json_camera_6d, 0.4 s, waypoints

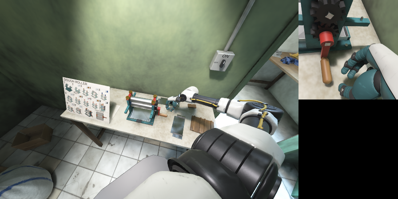R 162 75 791, -12 84 53, -65 -47 60, 17, tips 15 30 124, 24 62 125, 6 62 125, -10 40 66, -21 39 59. Base. Head -34 47. Camera 720, 0 -68 -73
{"arm": {"position": [0.162, 0.075, 0.791], "rotation": [-0.753, 0.275, -0.597, -0.647, -0.474, 0.598], "gripper": 0.017, "thumb": [0.015, 0.030, 0.124], "index": [0.024, 0.062, 0.125], "middle": [0.006, 0.062, 0.125], "ring": [-0.010, 0.040, 0.066], "little": [-0.021, 0.039, 0.059]}, "base": [0.000, 0.000, 0.000], "head": [-0.594, 0.820]}

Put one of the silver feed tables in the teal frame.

{"arm": {"position": [0.171, 0.086, 0.789], "rotation": [-0.917, 0.229, -0.328, -0.400, -0.561, 0.725], "gripper": 0.018, "thumb": [0.015, 0.030, 0.125], "index": [0.024, 0.063, 0.126], "middle": [0.006, 0.063, 0.126], "ring": [-0.010, 0.040, 0.066], "little": [-0.021, 0.038, 0.060]}, "base": [0.000, 0.000, 0.000], "head": [-0.592, 0.819]}
